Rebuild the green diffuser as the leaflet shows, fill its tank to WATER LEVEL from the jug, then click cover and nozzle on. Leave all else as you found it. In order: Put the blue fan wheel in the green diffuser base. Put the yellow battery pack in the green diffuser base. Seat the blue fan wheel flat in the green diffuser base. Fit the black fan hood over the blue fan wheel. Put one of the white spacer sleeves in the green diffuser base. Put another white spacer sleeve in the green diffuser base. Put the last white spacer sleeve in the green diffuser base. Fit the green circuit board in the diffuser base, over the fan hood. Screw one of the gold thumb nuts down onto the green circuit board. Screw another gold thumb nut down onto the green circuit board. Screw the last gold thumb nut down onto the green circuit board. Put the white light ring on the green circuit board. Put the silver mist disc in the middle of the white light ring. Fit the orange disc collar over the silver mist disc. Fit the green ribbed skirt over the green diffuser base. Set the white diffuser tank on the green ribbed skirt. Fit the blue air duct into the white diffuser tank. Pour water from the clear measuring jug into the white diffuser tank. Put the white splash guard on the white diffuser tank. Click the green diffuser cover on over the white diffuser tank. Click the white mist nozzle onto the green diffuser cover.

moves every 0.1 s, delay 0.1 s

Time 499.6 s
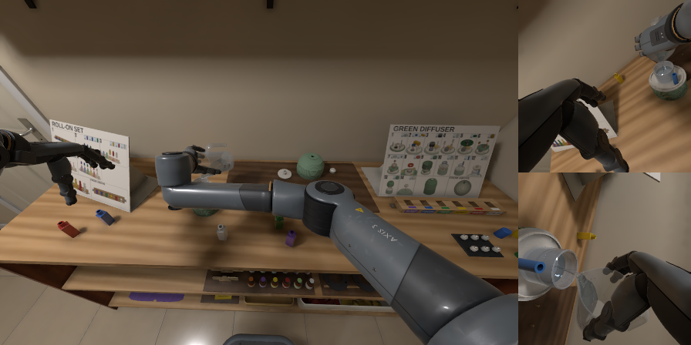C543 R453603368552564556426500567088t517496624i529602623m506598626r483600621e534574301 L396578326500600500497500400096t517513622i529394623m506393625r482393621e381591236 E502543

Ri502483503m497486500
R499498499502500498500i502482503m497486500
R499498498503500497500i502481504m497486500
R499499498503500498500i502482504m497486500
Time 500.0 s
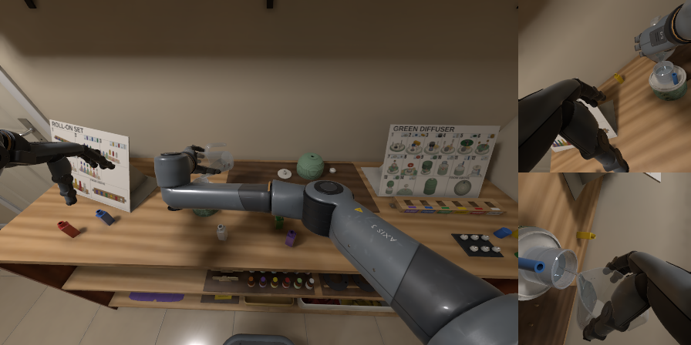C543 R453602368553563557426500567088t517496624i529602623m506599626r483600621e533574301 L396578326500600500497500400096t517513622i529394623m506393625r482393621e381591236 E502543

Ri502482504m497486500
Ri502480504m497486500
R501499500i502480504m497486500
Ri502480504m497486500
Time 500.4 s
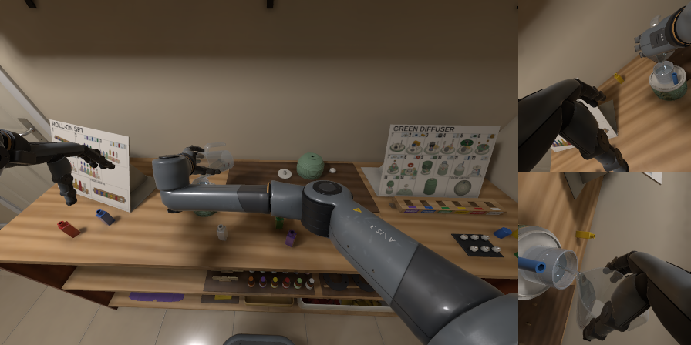C543 R453602368553561559426500567089t517496624i529604623m506599626r483600621e533574301 L396578326500600500497500400096t517513622i529394623m506393625r482393621e381591236 E502543

Ri502480504m497486500
Ri502480504m497486500
Ri502480504m497486500
Ri502480504m497486500
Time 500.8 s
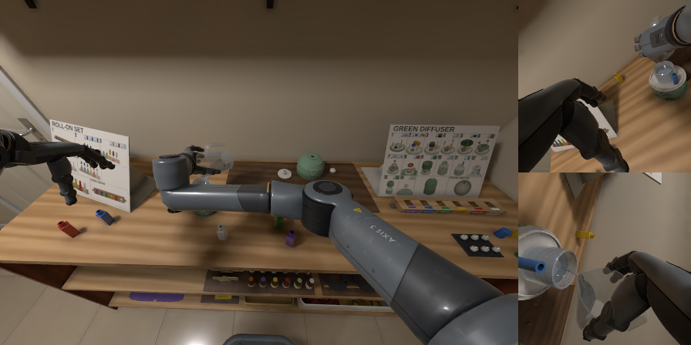C543 R453602368553561559426500568089t517496624i529604623m506599626r483600621e533574301 L396578326500600500497500400096t517513622i529394623m506393625r482393621e381591236 E502543

Ri502480503m497486499
R499499499502500498500i502480503m497486499
R499499498503500497500i502480503m497486499
Ri502482504m497486500
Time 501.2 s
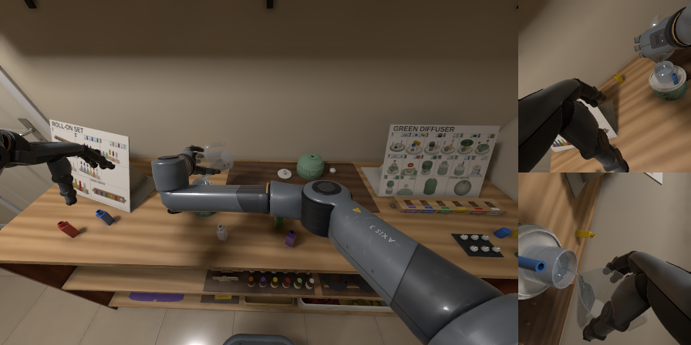C543 R453602368555559560426500568088t517496624i529602623m506598626r483600621e532573301 L396578326500600500497500400096t517513622i529394623m506393625r482393621e381591236 E502543

Ri502483503m497486500
Ri502482503m497486500
Ri502481504m497486500
Ri502482504m497486500
